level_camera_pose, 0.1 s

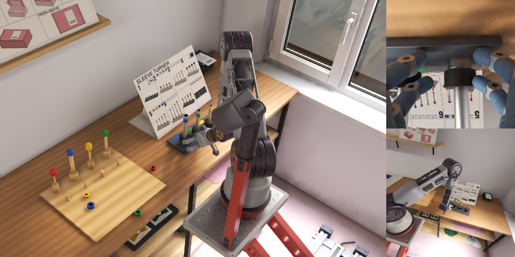R 82 1384 1511, -51 71 49, -70 0 -72, 52, tips 18 -34 146, 18 34 147, -18 35 146, -18 -30 146. Base. Camera 1425, 4 65 76, 100 -6 0
R520846628449571549430500428052t500500500i500500500m500500500r500500500 B500500500

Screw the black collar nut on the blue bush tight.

R516846630449571549430500428052m500499500r500497500
